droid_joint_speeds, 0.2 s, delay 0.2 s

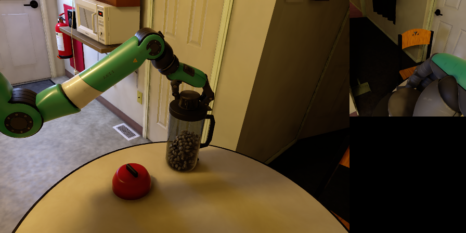R joints 23 29 94 1 -79 37, 775 -239 1042, 35 26 -90, 62 -78 2, 63, tips 25 15 153, 31 99 154, 7 99 154. Camera 147 -730 1423, 65 57 -50, 70 -71 9

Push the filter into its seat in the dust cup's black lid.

[0.00, 0.06, 0.03, 0.00, -0.08, 0.02, 0.59, -0.001, -0.025, 0.006, 0.001, 0.018, 0.003, -0.001, 0.010, 0.001]
